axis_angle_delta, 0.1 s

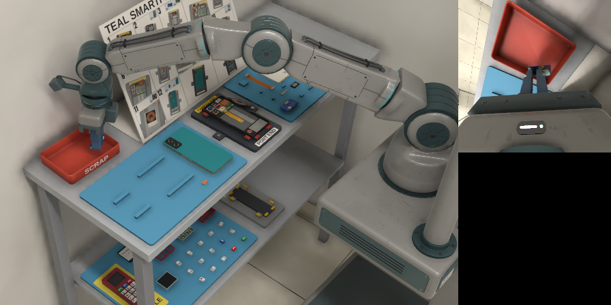R 626 445 57, 6 4 -100, 58 -81 0, 8. Base. Camera -348 1124 1134, 47 -55 -69, -74 -67 4

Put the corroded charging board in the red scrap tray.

position: 1.3 0.1 -0.2; rotation: 0.22 -0.62 0.76 1.0; gripper: 0.0
base: 0.0 0.0 0.0
